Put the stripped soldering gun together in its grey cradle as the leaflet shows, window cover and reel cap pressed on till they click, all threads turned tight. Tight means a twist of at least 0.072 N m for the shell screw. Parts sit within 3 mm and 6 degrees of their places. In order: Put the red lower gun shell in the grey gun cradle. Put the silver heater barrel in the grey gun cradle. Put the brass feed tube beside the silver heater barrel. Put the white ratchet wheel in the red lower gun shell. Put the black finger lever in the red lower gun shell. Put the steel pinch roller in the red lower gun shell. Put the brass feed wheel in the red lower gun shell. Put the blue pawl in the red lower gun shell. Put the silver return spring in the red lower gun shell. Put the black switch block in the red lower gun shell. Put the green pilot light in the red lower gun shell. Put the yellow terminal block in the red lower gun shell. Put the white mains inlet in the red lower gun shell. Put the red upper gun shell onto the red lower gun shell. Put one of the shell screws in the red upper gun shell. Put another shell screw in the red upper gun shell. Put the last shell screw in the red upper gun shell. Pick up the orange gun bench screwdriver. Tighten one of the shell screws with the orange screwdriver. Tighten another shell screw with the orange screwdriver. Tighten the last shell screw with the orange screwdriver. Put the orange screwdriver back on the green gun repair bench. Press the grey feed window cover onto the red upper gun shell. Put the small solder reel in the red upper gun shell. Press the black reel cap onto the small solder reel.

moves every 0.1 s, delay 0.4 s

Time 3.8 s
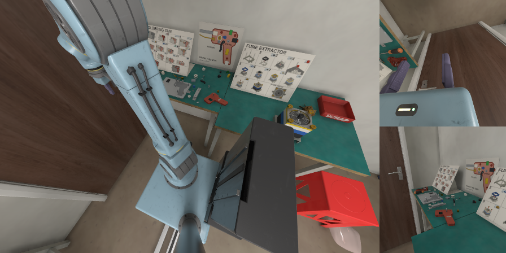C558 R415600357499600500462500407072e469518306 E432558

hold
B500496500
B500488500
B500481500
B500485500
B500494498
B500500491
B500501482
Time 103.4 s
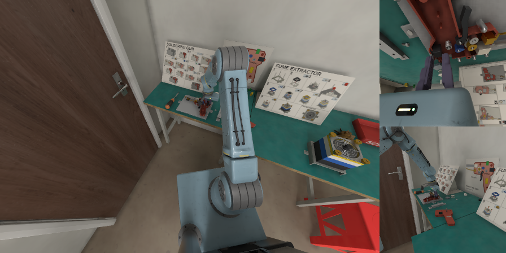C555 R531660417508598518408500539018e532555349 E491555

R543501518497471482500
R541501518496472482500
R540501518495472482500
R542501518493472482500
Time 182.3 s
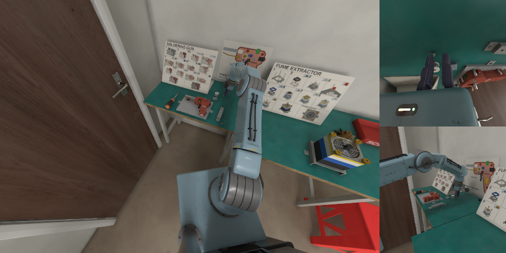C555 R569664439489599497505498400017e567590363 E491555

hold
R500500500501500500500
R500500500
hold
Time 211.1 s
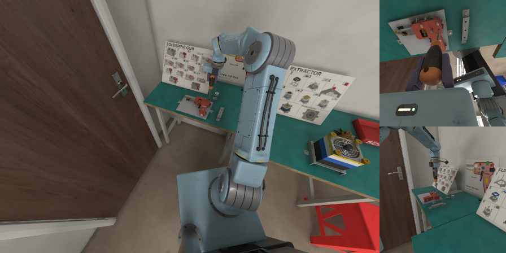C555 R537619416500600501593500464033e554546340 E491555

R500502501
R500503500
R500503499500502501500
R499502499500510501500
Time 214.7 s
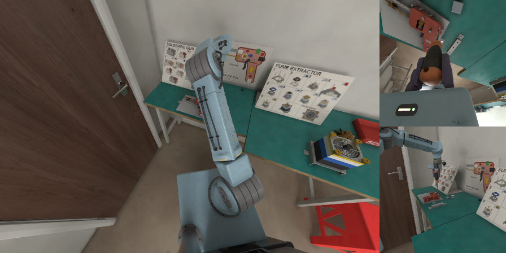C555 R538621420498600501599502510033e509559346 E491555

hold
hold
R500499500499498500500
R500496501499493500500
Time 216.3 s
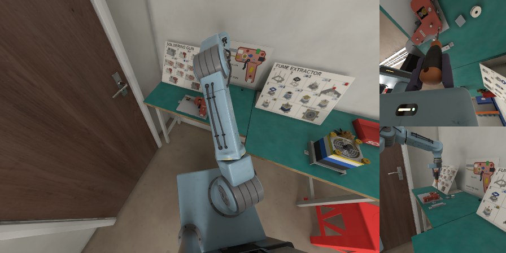C555 R536620423499600500546500589033e519555346 E491555

R493500497499445500500
R494500496500444500500
R495499494500444500500e508491494
R496499493500445500500e508491494
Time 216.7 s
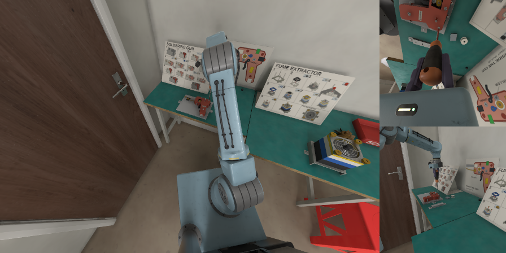C555 R533620423500600500466500594033e524552345 E491555

R497500493500444500500
R499500492500444500500
R500500492500444500500
R502500493500444500500
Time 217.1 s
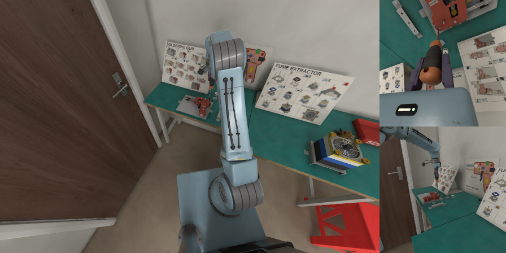C555 R531620421501600500407501538033e528549343 E491555

R504499493500445500500
R505499494500444500500
R506499495500445500500
R507500497500446500500
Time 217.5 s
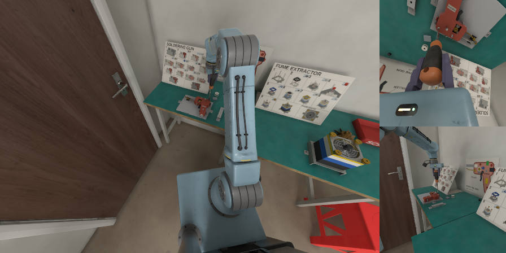C555 R531620418501600501410502456033e535545340 E491555

R507500498500447501500
R507500500500448501500
R508500501500447500500
R507500503500449500500
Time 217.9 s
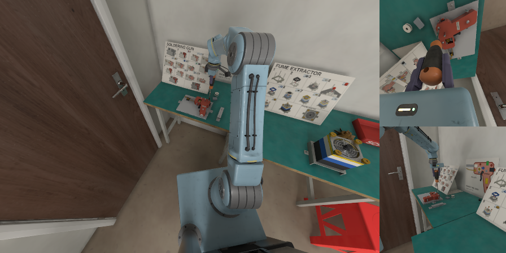C555 R533620416501600502473502404033e542543339 E491555

R506500504500449500500
R505501505500450500500
R504502504500456500500
R503503503500470500500
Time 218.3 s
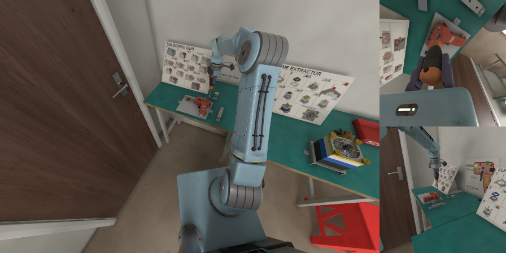C555 R536620416500600502549502413033e550545340 E491555

R501503502
R499503499500506501500
R498502497500524500500
R496501495500539500500
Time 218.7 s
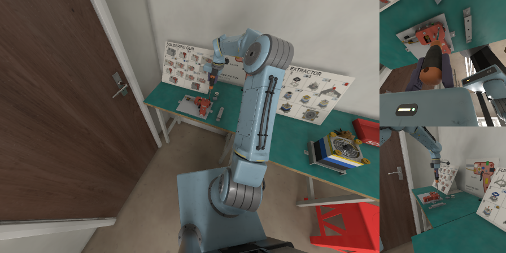C555 R538621418499600502591501458033e555547341 E491555

R495501496499548500500
R494501496500550500500
R493502497500550500500
R492502498500551500500
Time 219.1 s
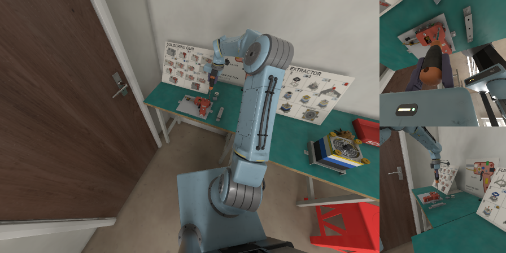C555 R537622417499600502573502432033e553546340 E491555

R492502500500552500500
R492502501500554500500
R493502503500553500500
R494502505500554500500
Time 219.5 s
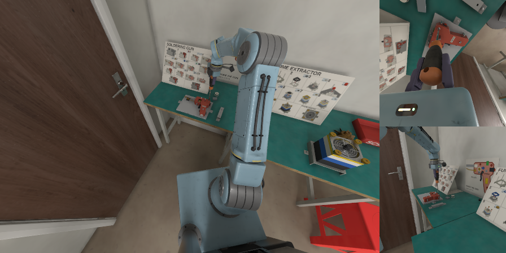C555 R535622416500600502507502400033e546544339 E491555

R494502506500555500500
R496502507500555500500
R497502507500556500500
R499502508500556500500
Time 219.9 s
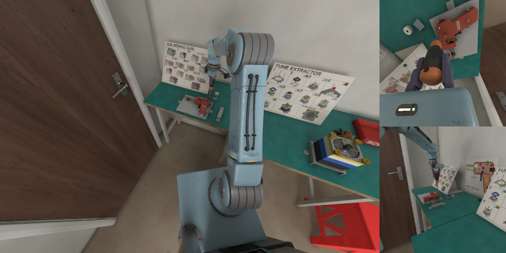C555 R532622417501600502432502427033e538544340 E491555

R500502508500555500500
R502502508500556500500
R504502507500556500500
R505502506500555500500
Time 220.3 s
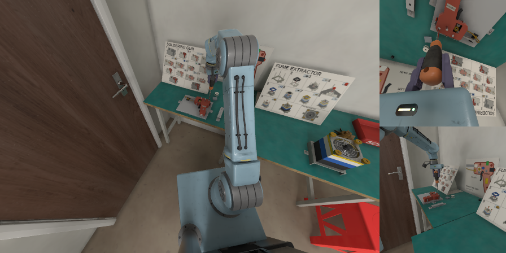C555 R530621420501600501400501501033e531547342 E491555

R506502505500555500500
R507502504499556500500
R508502502499557500500
R508502500500555500500
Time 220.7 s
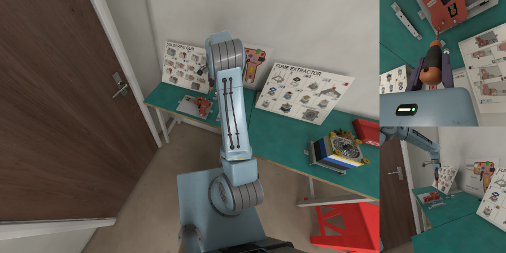C555 R532621423500600500434500576033e525551345 E491555

R507502498500554500500
R505502499499536500500e488507502
R502502500499515500500e493505502
hold
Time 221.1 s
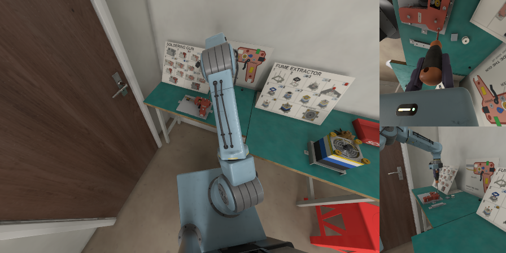C555 R535621424499600500513500599033e521554346 E491555

hold
R499499500500498500500
R499496500500493500500
R497496500500479500500
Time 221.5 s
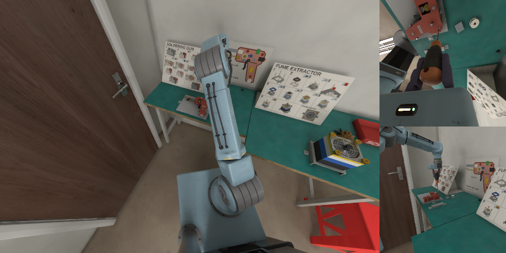C555 R536622424499600500544501590033e518556347 E491555

R496497501500465500500
R494499501500453500500
R493499500500446500500
R492499498500444500500
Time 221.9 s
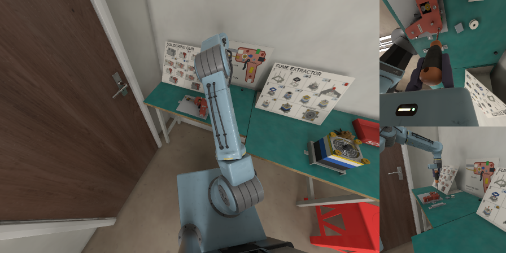C555 R535621423499600500531500595033e519555346 E491555

R493499496500443500500
R494500494500443499500
R495500493500443499500
R497500493500442500500
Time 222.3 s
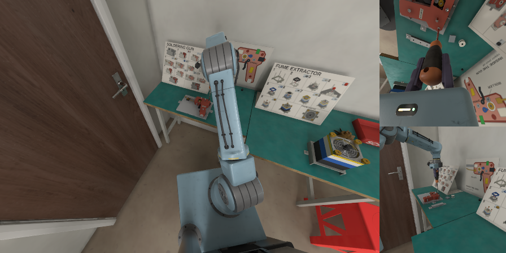C555 R533620423500600500455500590033e524552345 E491555

R499499493500444500500
R500499492500443500500
R501500492500443500500
R504500493500444500500
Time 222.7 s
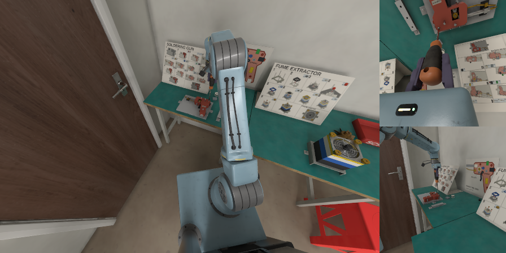C555 R531621421501600501403501524033e529548343 E491555

R505500494500444500500
R505499495500446500500
R506499496500446500500
R507500498500446500500
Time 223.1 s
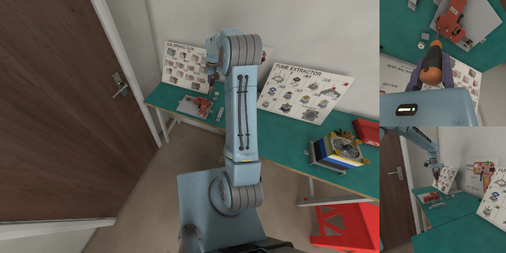C555 R531621417501600502418502442033e536545340 E491555

R508500499500447500500
R508500501500449500500
R507500502500448500500
R506500503500447500500
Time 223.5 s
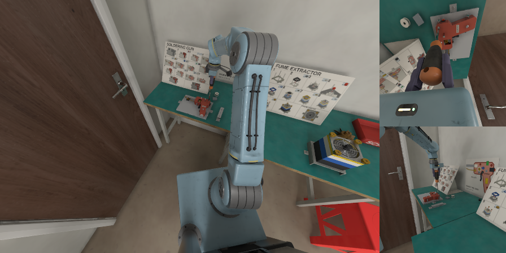C555 R534620416500600502487502401033e544544339 E491555

R505500504500448501500
R505501505500452501500
R504503504500466500500
R501504502500484500500
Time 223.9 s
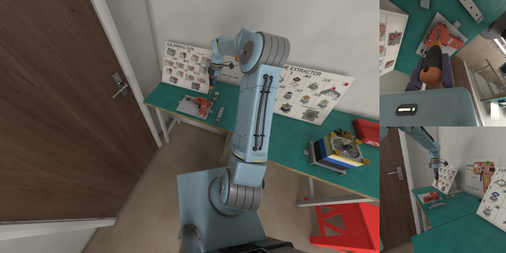C555 R537621416500600502560502420033e551545340 E491555

R499503500500503500500
R498502498499520500500
R496501496500536500500
R495502495500547500500
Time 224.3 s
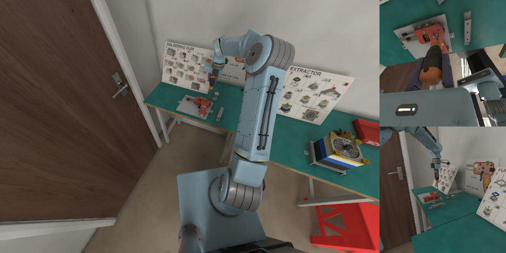C555 R538622418499600502592502460033e556548341 E491555

R494502495500552500500
R493502497500552500500
R492502498500553500500
R492502500500554500500
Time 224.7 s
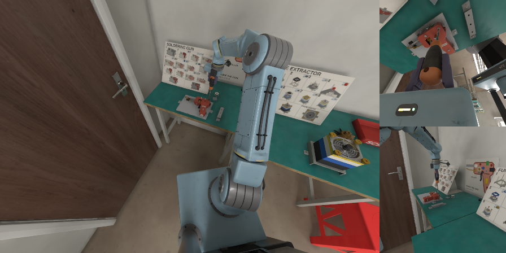C555 R537622417499600502563502422033e552546341 E491555

R492502501500553500500
R493502503500553500500
R493502504500554500500
R494502506500555500500
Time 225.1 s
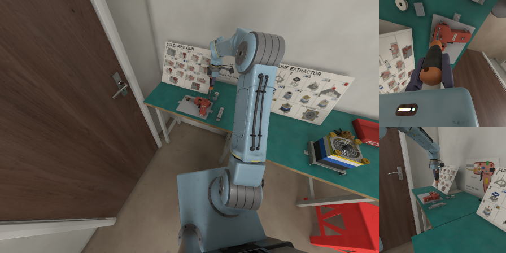C555 R534622416500600503488503401033e544544339 E491555

R496502507500555500500
R497502508500555500500
R499502508500555500500
R500502508500556500500
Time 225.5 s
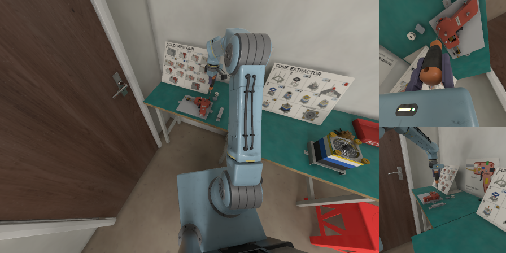C555 R531622417501600502419502441033e536545340 E491555

R502502508500556500500
R503502507500555500500
R505502506500556500500
R506502505500556500500e485511506
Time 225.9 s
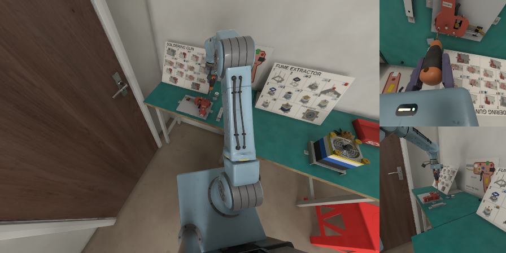C555 R530622420501600501402501521033e530548343 E491555

R507502504499556500500
R507502502499556500500
R508502500500556500500
R507502499499555500500
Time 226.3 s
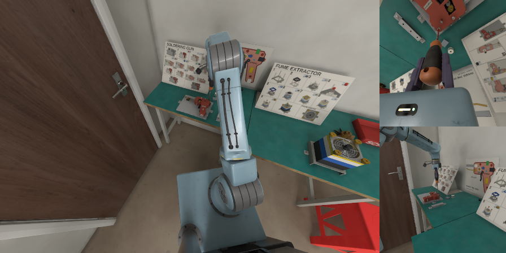C555 R532622423500600500449500586033e524552345 E491555

R505502499499540500500
R502502499499517500500
hold
hold
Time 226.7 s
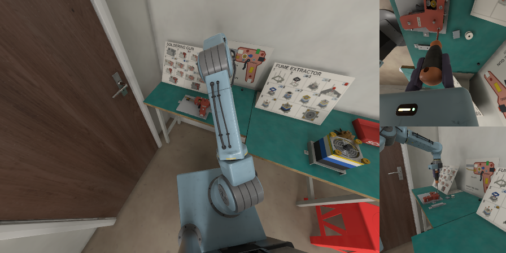C555 R536622424499600500530500595033e519555347 E491555

R500499500500497500500
R499496500500493500500
R497495500500480500500
R495497501500465500500
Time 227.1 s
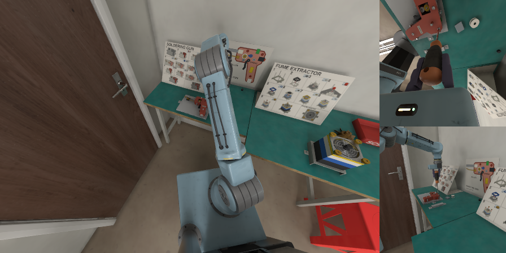C555 R536622424499600500545501589033e518556347 E491555

R494499501500452500500
R493500500499446500500
R493499497500443500500
R493499496500443500500
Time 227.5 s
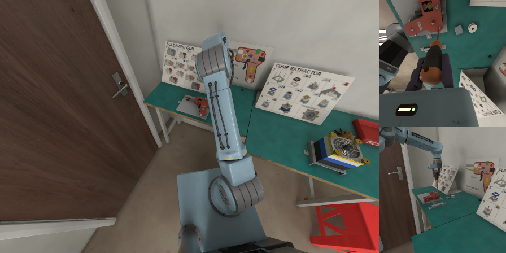C555 R535620424499600500516500599033e520554346 E491555

R494500494500443500500
R495500494500443500500
R497500493500442500500
R498499492500443500500
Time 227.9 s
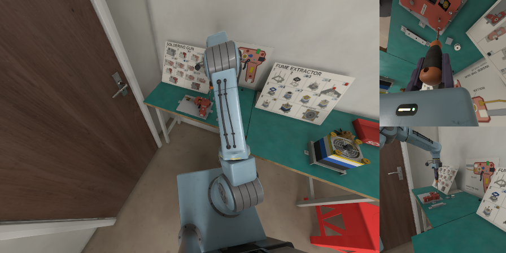C555 R532620423500600500437500578033e525551345 E491555

R500500492500443500500
R502499492500443500500
R503499493500444500500
R504500494500445500500
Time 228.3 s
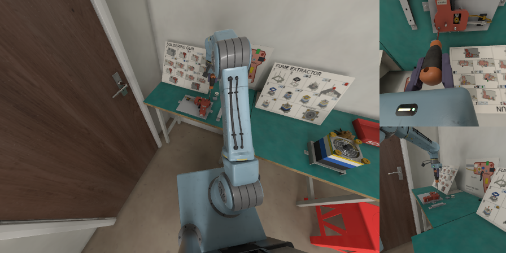C555 R530620420501600501400501503033e531547342 E491555

R506500495500446500500
R507500496500446500500
R507500498500446501500
R507500499500448501500
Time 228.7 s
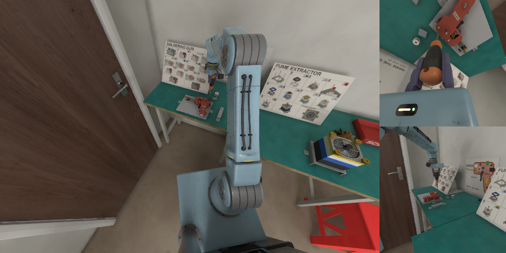C555 R532620417501600502432502426033e538544340 E491555

R508500501500449500500
R507499502500448500500
R506500504500448501500
R506501505500448501500
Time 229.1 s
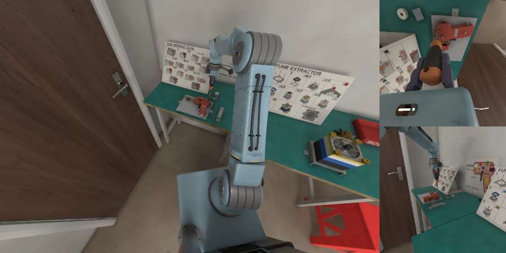C555 R535621416500600502506502400033e546544339 E491555

R505501505500453500500
R503502504500465500500
R501503502500483500500
R500504499500503500500
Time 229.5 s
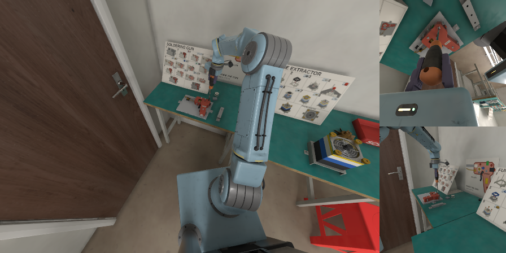C555 R537621417499600501574502433033e553546340 E491555

R498503497500520500500
R496501496500536500500
R495502495500547500500
R493502496500551500500
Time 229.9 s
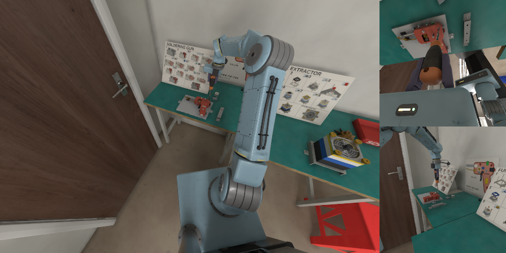C555 R538622418499600501590501456033e555548341 E491555

R493502497500552500500
R492501499500554500500
R492502500500554500500
R492502501500554500500
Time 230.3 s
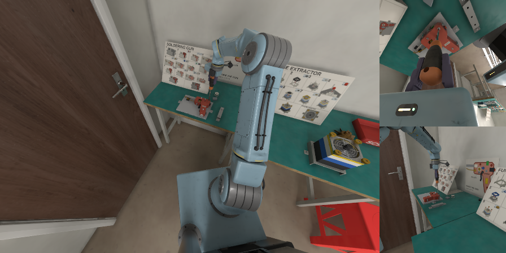C555 R536622416500600502547502412033e550545340 E491555

R493502503500553500500
R493502504500555500500
R494502505500555500500e478504503
R496502506500555500500
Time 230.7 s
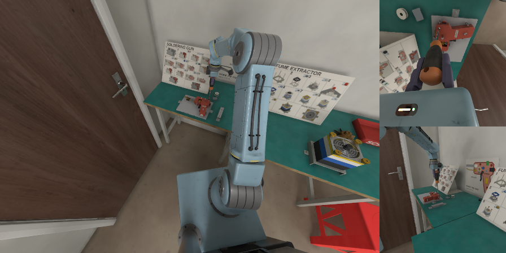C555 R533622416500600502469502405033e543544339 E491555

R497502508500555500500
R498502508500556500500
R500502508500557500500
R502502508500556500500
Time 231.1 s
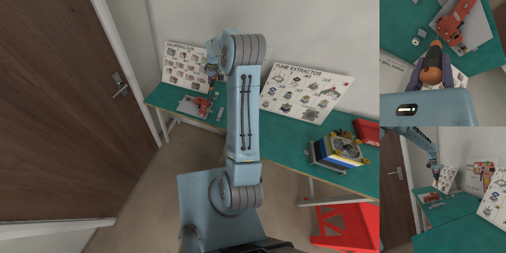C555 R531622418501600502409502458033e534545341 E491555

R503502508500555500500
R505502506500557500500
R506502505500556500500
R507502504499556500500
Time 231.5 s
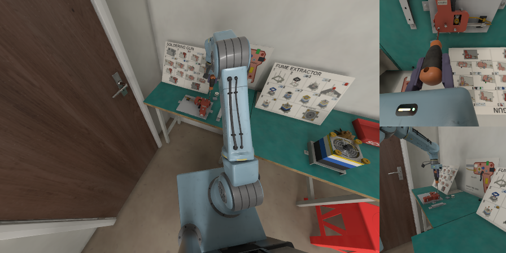C555 R531622421501600501408500539033e528549343 E491555

R507502503499556500500
R507502500500556500500
R507502498500555500500
R505502499499539500500
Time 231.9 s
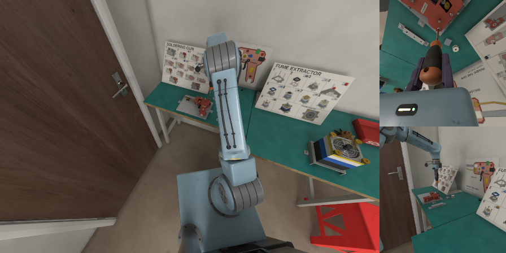C555 R533622424500600500469500595033e523553346 E491555

R502502500499518500500
hold
hold
R500499500500497500500
